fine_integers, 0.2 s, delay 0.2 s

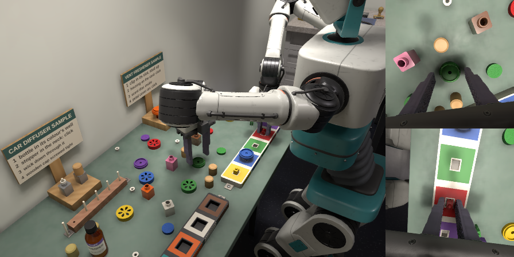R 276 -28 838, 0 0 -100, 100 9 0, 24. L 400 231 835, 0 0 -100, -23 -97 0, 64. Base. Camera -109 881 1538, 51 -64 -58, -80 -60 -5
27582,-2831,83818,21160,23151,7,2368,39951,23094,83525,31195,-3680,-22,6395,0,0,0

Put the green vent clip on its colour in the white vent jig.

28075,-3153,86128,20909,23384,7,2368,39971,23069,83524,31195,-3681,-22,6395,5,10,1
